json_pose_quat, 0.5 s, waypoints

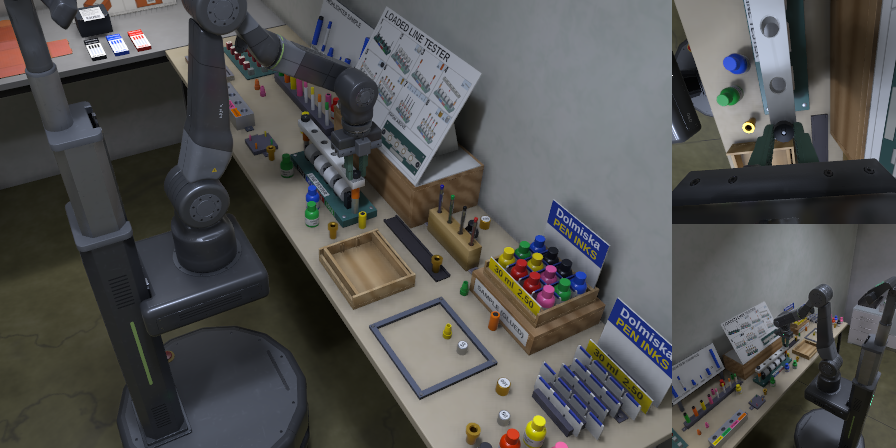R 440 -48 148, 0 0 -100, 100 -3 0, 24. Base. Camera -170 -1174 1088, 33 68 -65, 89 -45 -1
{"arm": {"position": [0.440, -0.048, 0.148], "rotation": [0.001, 0.719, 0.695, 0.000], "gripper": 0.024}, "base": [0.000, 0.000, 0.000]}

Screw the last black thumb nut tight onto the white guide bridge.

{"arm": {"rotation": [0.001, 0.975, 0.221, -0.001], "gripper": 0.018}}
